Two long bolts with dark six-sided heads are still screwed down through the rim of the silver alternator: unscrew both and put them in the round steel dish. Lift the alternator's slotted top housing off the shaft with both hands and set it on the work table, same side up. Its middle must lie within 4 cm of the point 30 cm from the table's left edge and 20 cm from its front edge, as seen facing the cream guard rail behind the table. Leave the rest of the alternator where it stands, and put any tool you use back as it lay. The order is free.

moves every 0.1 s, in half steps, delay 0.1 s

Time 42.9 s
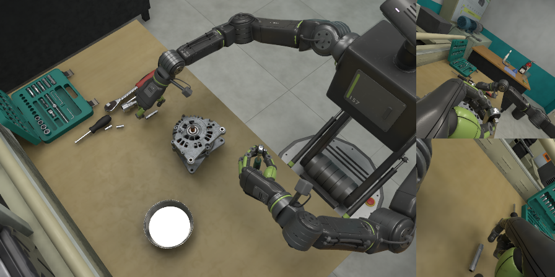C562 R449799439491599511423500436037t515511612i515583614m506544573r490540564l478539558e531757495 L528716354518535592598500481008t514465624i524442625m506443625r490457556l478458551e607740312

R504498501501478511500t502512494i502488494r500500502
R505496504502456523500i502489496
R506496505504446527500t501510498i501491499
R506498505504444527500t501508499
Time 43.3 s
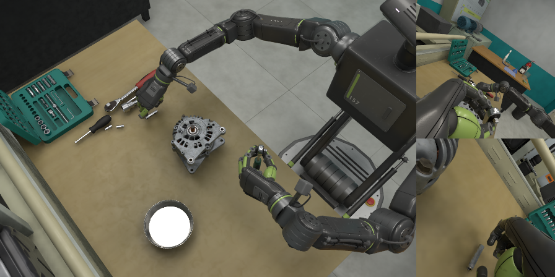C562 R449799439475597508444493417018t517523607i517570608m506544574r490540566l479539559e533756500 L528716354518535592598501481008t514465624i524442625m506443625r490457556l478458551e607740312

R506500502504444527500t500503500i500499500
R505500504504444527500t499496499i500498499m500500499r500500499
R505500504504442527500t500498500i500497500m500500501r500499500
R507502504504442527500t500502500r500500501
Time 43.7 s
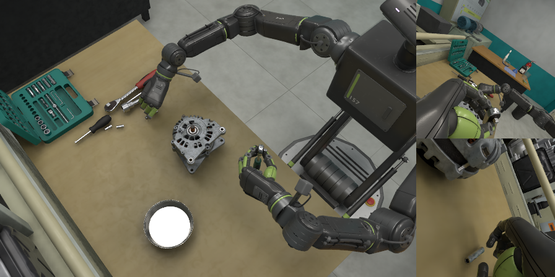C562 R449799439456590495485487402016t516524606i517567607m506543574r490540566l479539559e536756503 L528716354518535592598500481008t514465624i524442625m506443625r490457556l478458551e607740312

R507504504504442527500t501503500m500500501r500500501
R509504502504442527500t500500499i500498500
R509502502504444527500t501502499i501496498m500500498r500500498l500501499
R506502502504444527500t501500500i500499499m500500499r500500499l500501500
